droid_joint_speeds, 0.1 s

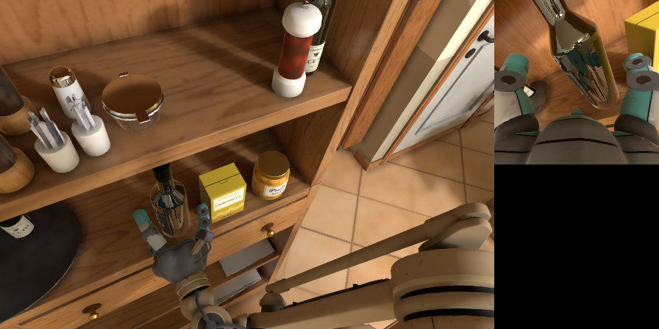R joints -56 55 158 -86 56 -122, 540 438 93, 100 0 -5, -5 -50 -86, 133, tips 0 -78 119, 67 39 119, -67 39 120. Torso joints 223. Camera 242 461 714, 48 -31 -82, -46 -89 7

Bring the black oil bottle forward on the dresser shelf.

[-0.34, -0.24, 0.14, -0.01, 0.34, 0.02, 0.00, 0.000, 0.000, 0.000, 0.000, 0.000, 0.000, 0.000, 0.000, 0.000, 0.000]
